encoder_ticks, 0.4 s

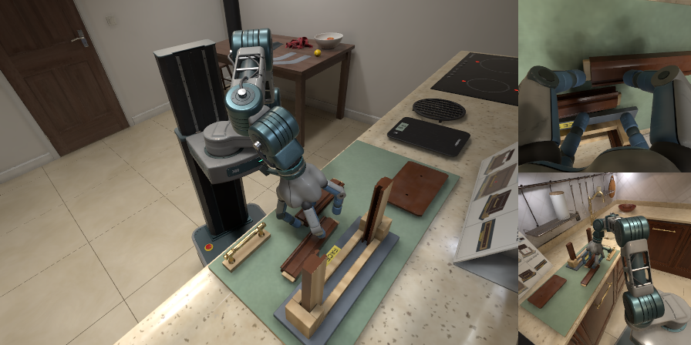R joints -53 87 28 85 -45 62 -56, 568 21 997, 14 30 -94, 43 84 33, 79, tips 0 -49 158, 48 0 157, 0 49 157, -48 0 157. Torso joints 588. Base. Camera 899 -276 1500, -70 34 -63, 50 86 -9
1449,3039,2364,3020,1532,2758,1413,79,0,-49,158,48,0,157,0,49,157,-48,0,157,588,0,0,2048

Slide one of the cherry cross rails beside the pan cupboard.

1357,3076,2343,3054,1570,2734,1427,78,0,-48,158,48,0,157,0,50,157,-48,0,157,589,0,0,2048
